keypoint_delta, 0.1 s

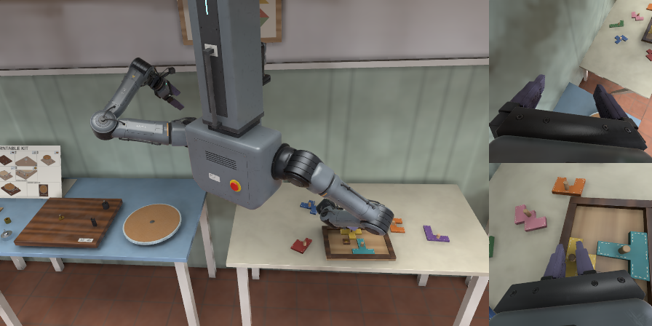R 435 1276 1358, 68 71 19, 26 0 -96, 23. L -355 733 1683, 51 77 39, 26 29 -92, 94. Base. Camera 1333, -3 55 83, 100 6 0

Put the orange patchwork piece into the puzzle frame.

R516478510501501509505500471 L500500500 B500500500
